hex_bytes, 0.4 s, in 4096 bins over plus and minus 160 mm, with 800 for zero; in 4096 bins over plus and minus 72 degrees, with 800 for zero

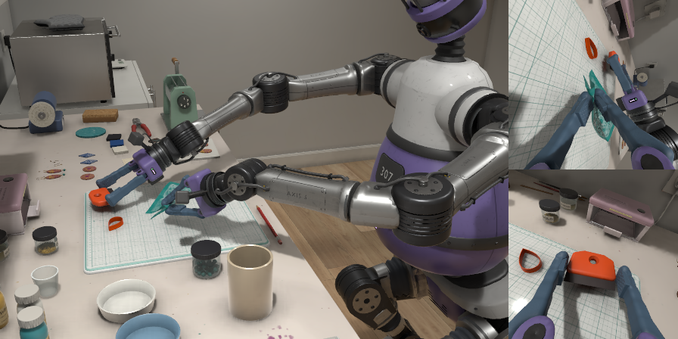R -331 525 1114, -80 43 -42, -46 0 89, 73. L -176 515 1022, -77 47 43, -41 -88 23, 1. Camera 570, 0 39 92, 100 0 0

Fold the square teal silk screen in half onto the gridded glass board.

9BB8386958C77FC7A06C3804998A0F8028047FCFF6
